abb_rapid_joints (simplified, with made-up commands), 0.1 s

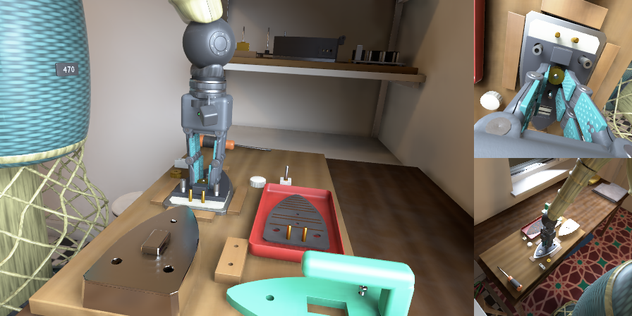R joints 142 -1 20 126 -34 -22 130, 567 -64 58, 0 0 -100, -99 -15 0, 21. Torso joints 548. Camera 798 -593 280, -29 90 -31, 94 32 5
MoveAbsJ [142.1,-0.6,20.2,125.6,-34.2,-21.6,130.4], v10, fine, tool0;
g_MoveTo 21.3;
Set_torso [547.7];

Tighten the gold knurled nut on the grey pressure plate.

MoveAbsJ [142.4,-1.8,19.5,125.3,-30.5,-21.1,135.0], v50, fine, tool0;
g_MoveTo 0.0;
